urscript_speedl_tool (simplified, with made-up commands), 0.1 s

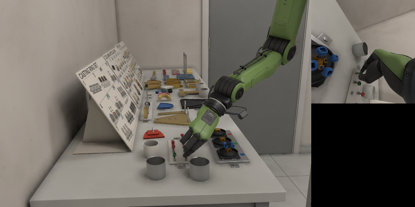R 76 372 745, -55 81 20, -34 0 -94, 0, tips 15 36 124, 16 57 125, 6 44 73, -10 40 65. Base. Camera 406, -1 28 96, 100 4 0

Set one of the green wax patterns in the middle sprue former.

speedl(in_tool([-0.064, 0.000, -0.088, -0.04, -0.04, 0.14]), a=5)
rq_move(255)
set_thumb([0.000, 0.000, 0.000])
set_index([0.000, 0.000, 0.000])
set_middle([0.000, 0.001, -0.016])
set_ring([0.000, 0.000, -0.010])
set_base([0.000, 0.000, 0.00])
